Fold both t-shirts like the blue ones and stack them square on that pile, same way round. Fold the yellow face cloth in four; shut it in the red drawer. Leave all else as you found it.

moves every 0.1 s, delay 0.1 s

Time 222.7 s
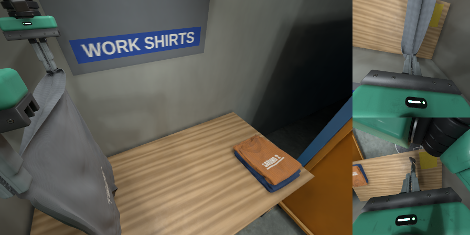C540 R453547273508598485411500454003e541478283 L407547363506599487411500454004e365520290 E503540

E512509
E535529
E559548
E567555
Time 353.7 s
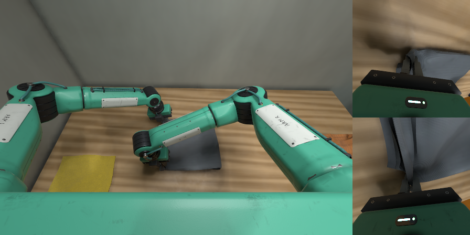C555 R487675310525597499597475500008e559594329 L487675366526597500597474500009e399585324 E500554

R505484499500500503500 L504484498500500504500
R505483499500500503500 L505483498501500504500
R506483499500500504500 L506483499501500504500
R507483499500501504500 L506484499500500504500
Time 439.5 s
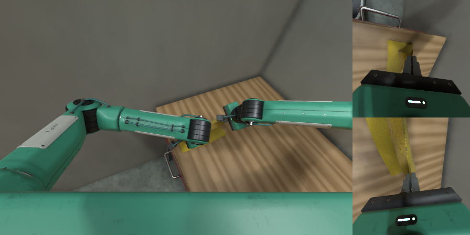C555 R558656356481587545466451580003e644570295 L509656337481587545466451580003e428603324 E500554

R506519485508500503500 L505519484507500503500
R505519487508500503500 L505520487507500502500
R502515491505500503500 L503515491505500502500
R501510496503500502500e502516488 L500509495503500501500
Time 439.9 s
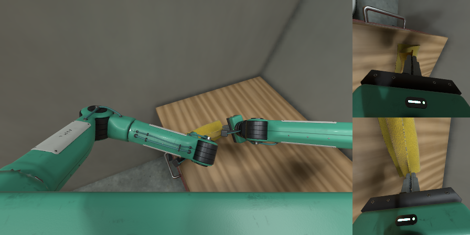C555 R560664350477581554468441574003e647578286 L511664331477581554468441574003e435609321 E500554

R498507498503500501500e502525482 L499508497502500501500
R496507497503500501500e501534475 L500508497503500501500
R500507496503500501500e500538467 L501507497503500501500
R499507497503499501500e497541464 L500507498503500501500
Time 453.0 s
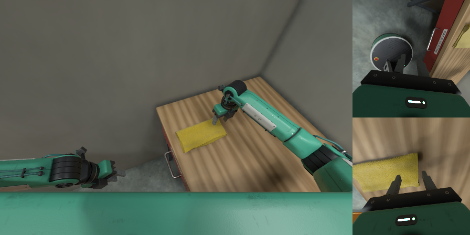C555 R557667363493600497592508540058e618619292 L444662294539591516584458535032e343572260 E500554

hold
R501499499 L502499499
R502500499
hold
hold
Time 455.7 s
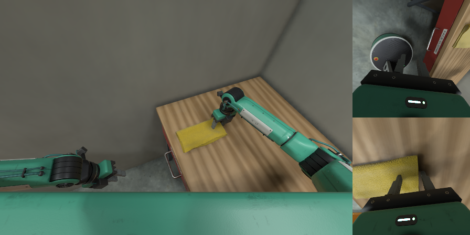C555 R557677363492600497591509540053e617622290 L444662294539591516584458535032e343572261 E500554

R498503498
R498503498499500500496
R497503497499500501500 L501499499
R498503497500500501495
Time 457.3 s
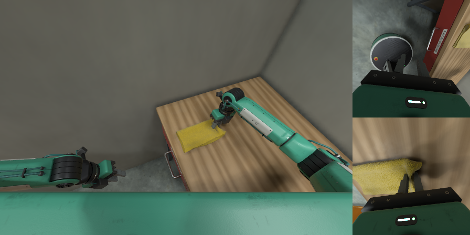C555 R553677361483598493590519539015e616623290 L444662294539591516584458535032e343572261 E500554

R499503497499500502492
R500503498500500500495
R500503498500500500495
R501504498500500500495
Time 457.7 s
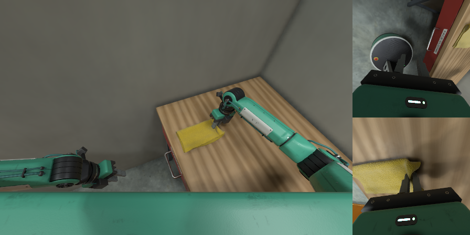C555 R552677361481598492590521539009e616623290 L444662294539591516584458535032e343572261 E500554

R501503498500500500495
R501503498500500499495
hold
hold
R500502498
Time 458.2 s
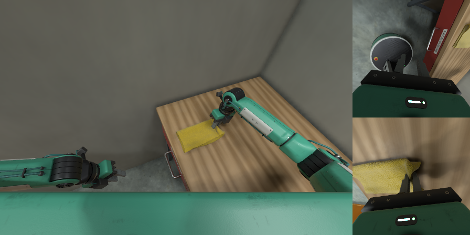C555 R552677361481598492590521539009e616623290 L444662294539591516584458535032e343572261 E500554

R500499498500501499500
R499495497501501497500
R498491497501500496500
R497488497501500496500
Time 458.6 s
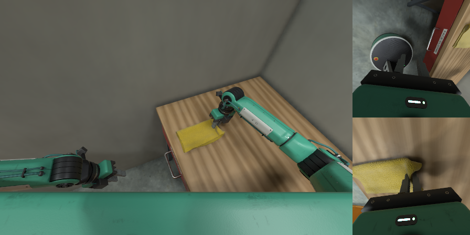C555 R552675360484598493591518538008e616623290 L444662294539591516584458535032e343572261 E500554

R496486497502500496500
R494484496502500496500
R493484496502500495500
R491485495502500494500
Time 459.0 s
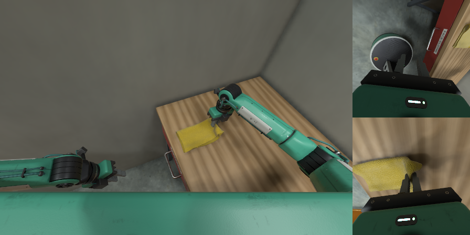C555 R549668359491599496592510539008e616621292 L444662294539591516584458535032e343572261 E500554

R490485495502500494500
R489486494502500495500
R489487495502500496500
R492491495502500497500
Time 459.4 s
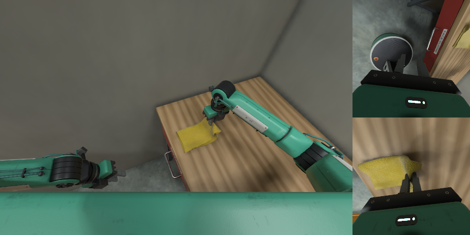C555 R545663357498600498592503539008e614620295 L444662294539591516584458535032e343572261 E500554

R496495497501500498500
R499497498
R500498499500500499500
hold
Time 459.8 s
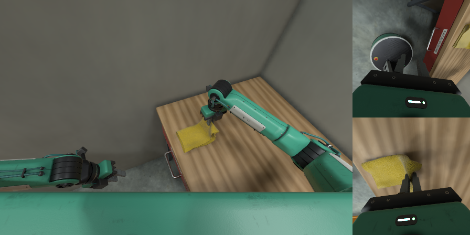C555 R543661356500600499592500539008e612620297 L444662294539591516584458535032e343572261 E500554

hold
R499498498501500499500
R496497497502500498500
R492495496502500496500e495496508
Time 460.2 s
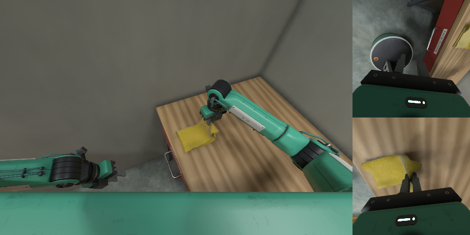C555 R542660356502600501592498539008e611620297 L444662294539591516584458535032e343572261 E500554

R488493494502500495500e495490514
R484493492503500493500e493487518
R482494491504500492500e490486520
R482495491504500491500e487487520
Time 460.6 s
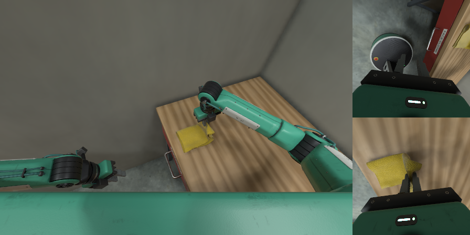C555 R535658353511599505591487539008e608615304 L444662294539591516584458535032e343572261 E500554

R482497491504499491500e484487521
R482501491504500491500e482488520
R482504491504500492500e480489519
R484507491504500492500e479490518
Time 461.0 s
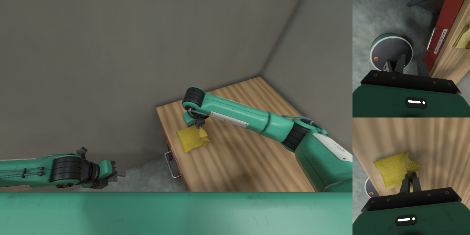C555 R527659349524596511589473538008e601610313 L444662294539591516584458535032e343572261 E500554

R485510492503500491500e477490517
R485512493503500491500e476490516
R487513493504500493500e477491514
R490514494503500494500e481491512
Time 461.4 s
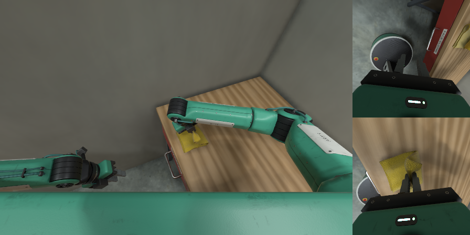C555 R520664346536592516584460536008e591606320 L444662294539591516583458535032e343572260 E500554

R494514496502500495500e483491510
R496510497501500497500e487492508
R498506498501500498500e492494505
Re496497503
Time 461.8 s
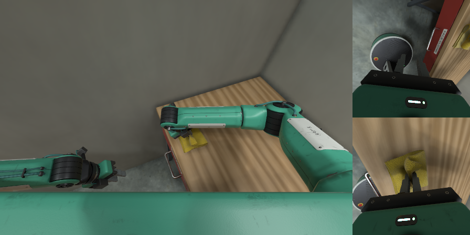C555 R518669345541589518582455535008e586603323 L444662294539591516584458535032e343572261 E500554

R501500499
hold
R501499499
R501499499500500500506
Re499496502
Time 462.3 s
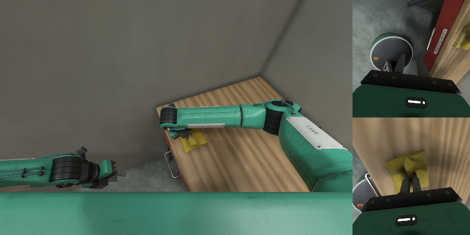C555 R518669345541589518582455535008e585602323 L444662294539591516584458535032e343572260 E500554

R501499499500500500510e498492504
R500499499500500501504e499491505
R500498499e500492504
R501498499499500501508e501495502
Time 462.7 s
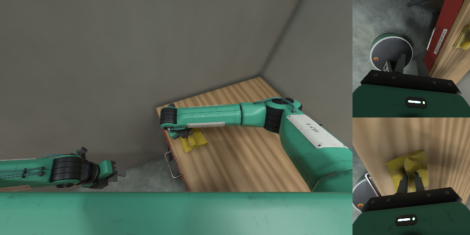C555 R518669345541590518582456535013e585599325 L444662294539591516584458535032e343572261 E500554

R500498499499500502511
R499499498499500504500
R498499498498500506500
R497499497497500507500
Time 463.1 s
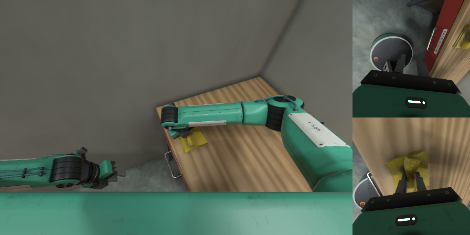C555 R517669345538591517584459536024e586599325 L444662294539591516584458535032e343572261 E500554

R495499496497500507500
R493500496497500507500
R492501496497500507503
R491501495497500506500
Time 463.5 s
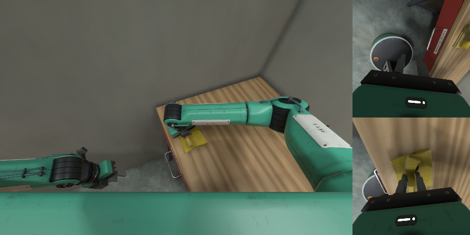C555 R514669344527596512588471537024e589600323 L444662294539591516584458535032e343572261 E500554

R489502494498500506500
R488502493498500505500
R488502493499500504500
R487502493499500503500
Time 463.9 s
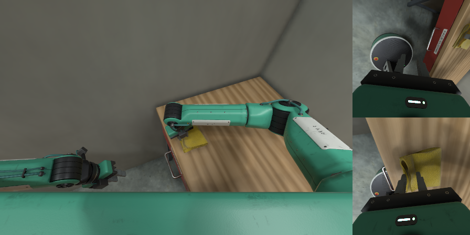C555 R510670342520598508590478538027e589601323 L444662294539591516584458535032e343572261 E500554

R487502493499500502500
R487500493499500502500
R487497494499500502504
R488492494499500503500
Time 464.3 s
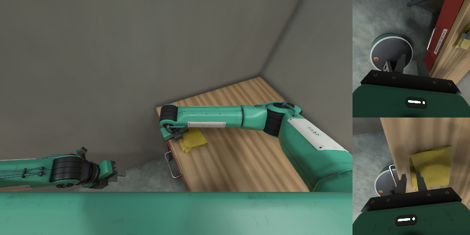C555 R503671339516598507591483539029e584604322 L444662294539591516584458535032e343572261 E500554

R489488494500500503506
R493484496499500503500
R498482498499500503509
R503479500499500503500
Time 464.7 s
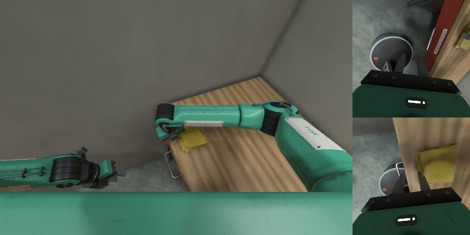C555 R499667337512599505591487539038e583603323 L444662294539591516583458535032e343572261 E500554

R505479500499500502503
R505483500499500502500
R503488500
R502494500
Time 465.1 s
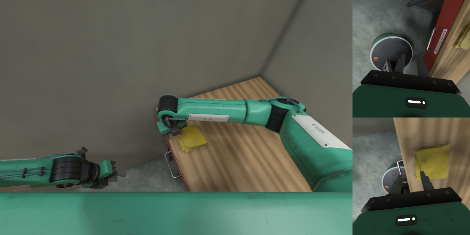C555 R500658337509600504592490539050e587600324 L444662294539591516584458535032e343572261 E500554

hold
hold
R503499500500500501500 L503500501
R505498501499500502503 L507501502
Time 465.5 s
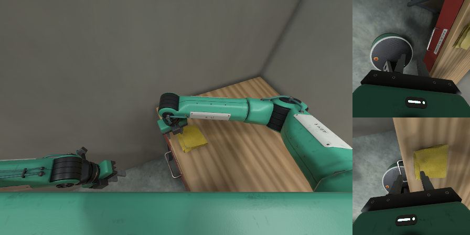C555 R501657338508600504592491539050e588599324 L445662294539591516583458535032e344573261 E500554

R509497502499500502500 L512503505500500499500
R514497504499500503500 L516505508501500498500
R517497505498499504500 L521508511501500498500
R520497506498500505500 L525511513501499498500
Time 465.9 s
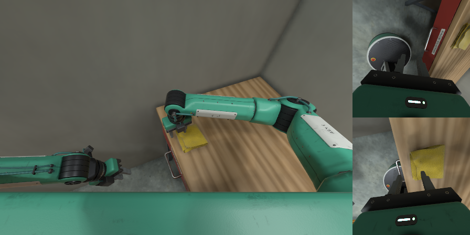C555 R506656340503600501592496540053e595598322 L451665298541590517583456535032e347578269 E500554

R521498507498500505500 L527514514502499498500e517521529
R522498507498500505503 L528515513502500497500
R522499507498500505500 L528516514
R521501507498500505500 L528519514501500498500
